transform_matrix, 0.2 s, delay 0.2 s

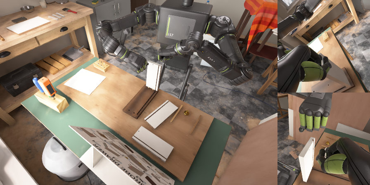R 402 -101 1059, -47 17 -87, 18 98 10, 0, tips 35 65 102, 21 42 63, 5 40 64, -10 37 59, -22 37 55. L 341 -10 1080, -2 -14 -99, 15 98 -14, 0, tips 35 -65 102, 20 -42 64, 5 -40 64, -10 -38 59, -22 -38 55. Base. Camera 1025 149 1594, -61 -27 -74, -42 91 1
right matrix: -0.866 0.176 -0.468 0.402 0.106 0.980 0.171 -0.101 0.488 0.098 -0.867 1.059; gripper: 0.000; thumb: 0.035 0.065 0.102; index: 0.021 0.042 0.063; middle: 0.005 0.040 0.064; ring: -0.010 0.037 0.059; little: -0.022 0.037 0.055
left matrix: -0.989 0.147 -0.016 0.341 0.148 0.979 -0.142 -0.010 -0.005 -0.143 -0.990 1.080; gripper: 0.000; thumb: 0.035 -0.065 0.102; index: 0.020 -0.042 0.064; middle: 0.005 -0.040 0.064; ring: -0.010 -0.038 0.059; little: -0.022 -0.038 0.055
base: 0.000 0.000 0.000

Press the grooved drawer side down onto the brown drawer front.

right matrix: -0.964 0.168 -0.207 0.365 0.134 0.977 0.165 -0.113 0.230 0.132 -0.964 1.082; thumb: 0.035 0.066 0.101; index: 0.021 0.042 0.064
left matrix: -0.989 0.147 -0.016 0.341 0.148 0.979 -0.142 -0.012 -0.005 -0.142 -0.990 1.073; index: 0.021 -0.042 0.064; middle: 0.005 -0.040 0.065; little: -0.021 -0.037 0.055
